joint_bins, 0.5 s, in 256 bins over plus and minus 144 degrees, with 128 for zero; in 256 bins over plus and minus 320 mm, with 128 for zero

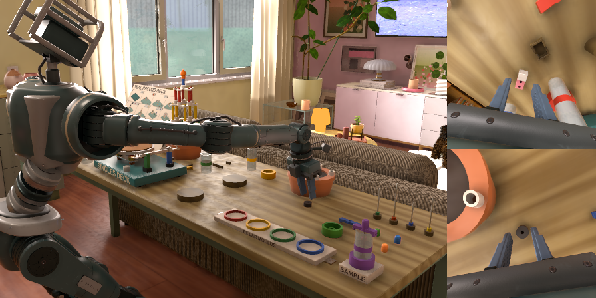R joints 85 50 -92 46 -90 70 9, 610 -508 45, 24 -5 -97, -22 -97 -1, 34. L joints 103 70 -120 71 -70 86 41, 425 508 44, -18 -17 -97, 70 -72 0, 38. Torso joints 282. Base. Camera -528 -1317 562, 66 70 -26, 73 -69 0

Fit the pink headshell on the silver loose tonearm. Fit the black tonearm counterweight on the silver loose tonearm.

125 127 128 127 128 125 127 106 125 127 128 127 129 125 127 89 128 128 128 128
